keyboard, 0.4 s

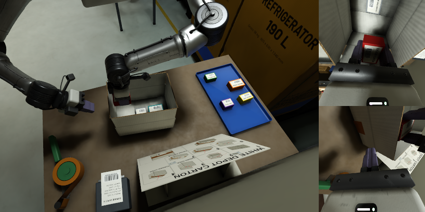R -262 622 339, 66 74 13, 73 -67 15, 0. L -133 615 384, -3 100 -1, 19 0 -98, 43. Base. Camera 808, 2 87 49, 100 -2 0

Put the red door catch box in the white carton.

L> f80 x12
